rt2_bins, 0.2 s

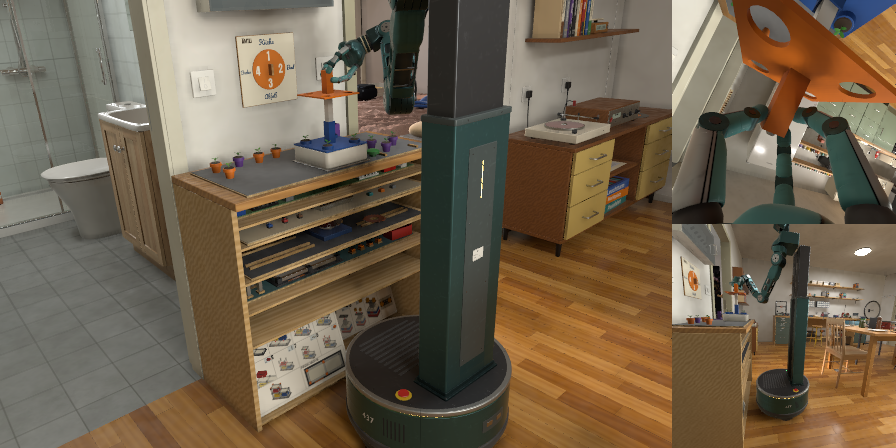R 415 5 1118, -6 88 -47, -100 -5 2, 27, tips 0 -30 152, 16 9 155, -15 9 155. Base. Camera -976 1150 1307, 72 -59 -37, -65 -76 -4

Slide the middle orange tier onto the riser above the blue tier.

0 128 128 106 128 128 128 234 128 128 128 128 128 128 128 128 128 128 128 128
